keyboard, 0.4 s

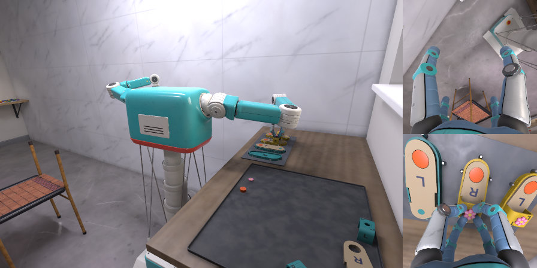R 436 443 1197, 1 100 0, 89 -1 45, 21, tips 0 -17 123, 16 0 123, 0 17 123, -16 0 122. L -344 321 1574, 0 100 0, 87 0 -50, 126, tips 0 73 123, 73 0 123, 0 -73 123, -73 0 123. Base. Camera 509, -2 33 94, 100 5 0

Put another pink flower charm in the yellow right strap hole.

R> r11 w1 z9 thumb 0 -6 0 index 7 0 1 middle 0 6 0 ring -7 0 1
